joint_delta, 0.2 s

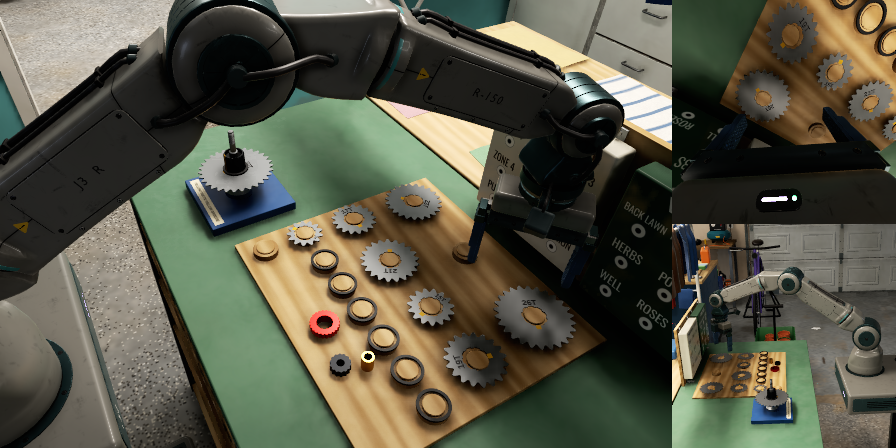R joints 14 50 -6 62 5 68 -58, 686 -183 962, 0 1 -100, -62 79 1, 110. Torso joints 516. Base. Camera 230 -464 1461, 39 63 -67, 86 -51 1

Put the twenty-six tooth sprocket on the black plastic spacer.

R524566501424499508486500 B500500500
